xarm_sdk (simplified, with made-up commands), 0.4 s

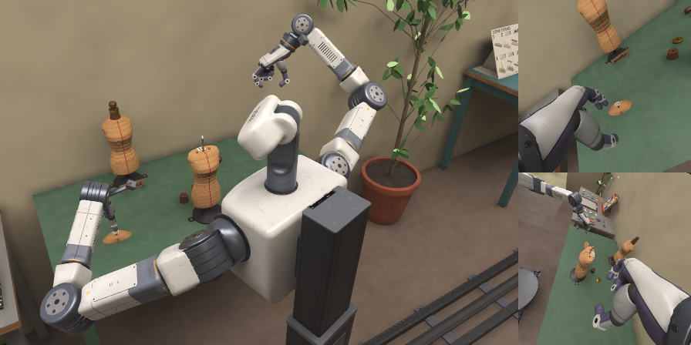R 434 -374 1256, -11 9 -99, 62 79 0, 34, tips 15 12 111, 15 81 112, 6 43 74, -10 40 66, -22 39 59. L 577 208 933, -3 -10 -99, -96 28 0, 60, tips 15 -10 124, 24 -84 126, 6 -84 125, -10 -40 67, -21 -39 60. Base. Camera -481 627 1889, 56 -58 -59, -71 -70 1
right.set_servo_cartesian([433.7, -373.8, 1255.7, -180.0, -8.1, 141.9])
right.set_gripper_position(305)
right.move_thumb(15.2, 12.4, 110.8)
right.move_index(15.1, 80.6, 111.6)
right.move_middle(6.3, 43.1, 73.6)
right.move_ring(-9.8, 40.3, 66.0)
right.move_little(-21.6, 39.1, 59.4)
left.set_servo_cartesian([576.8, 208.2, 933.4, 179.7, -5.8, -106.4])
left.set_gripper_position(527)
left.move_thumb(15.0, -9.7, 124.4)
left.move_index(23.7, -84.3, 125.8)
left.move_middle(6.3, -84.2, 125.2)
left.move_ring(-9.7, -40.3, 66.5)
left.move_little(-21.3, -39.3, 60.1)
base.move(0.0, 0.0, 0.0)

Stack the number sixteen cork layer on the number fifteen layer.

right.set_servo_cartesian([433.7, -373.8, 1255.7, -180.0, -8.2, 141.9])
right.set_gripper_position(303)
right.move_thumb(14.8, 12.9, 110.8)
right.move_index(15.1, 80.8, 111.7)
right.move_middle(6.3, 43.7, 73.0)
right.move_ring(-9.9, 40.0, 65.6)
right.move_little(-21.4, 39.1, 59.5)
left.set_servo_cartesian([636.0, 181.5, 858.9, 180.1, -1.1, -110.0])
left.set_gripper_position(526)
left.move_thumb(15.1, -9.4, 124.4)
left.move_index(23.7, -84.7, 125.8)
left.move_middle(6.3, -84.6, 125.2)
left.move_ring(-9.7, -40.3, 66.6)
left.move_little(-21.3, -39.1, 59.7)
